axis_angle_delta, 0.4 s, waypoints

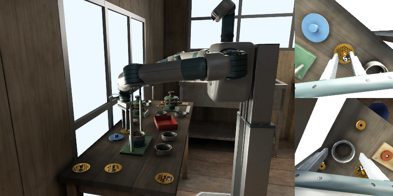R 570 -737 858, -1 0 -100, -96 -26 1, 106. L 621 -71 833, -1 1 -100, 61 -79 -1, 38. Base. Camera 324 1200 1323, 12 -97 -23, -99 -12 -1

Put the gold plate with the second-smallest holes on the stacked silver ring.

right position: 0.0 0.0 0.0
left position: 0.0 0.0 -1.6; rotation: -0.28 -0.96 -0.04 0.1
base: 0.0 0.0 0.0
